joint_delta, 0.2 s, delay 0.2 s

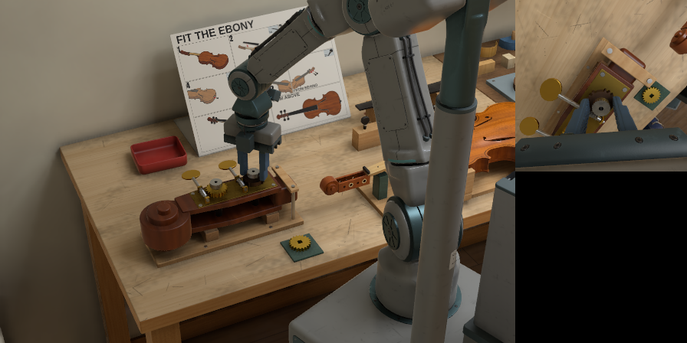R joints 25 24 30 116 -17 44 -97, 503 -8 131, 1 -1 -100, -93 -36 -1, 35. Torso joints 495. Base. Camera -615 969 1173, 61 -54 -57, -68 -74 -3

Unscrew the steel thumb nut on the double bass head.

R393483373498572491971500 B500500500
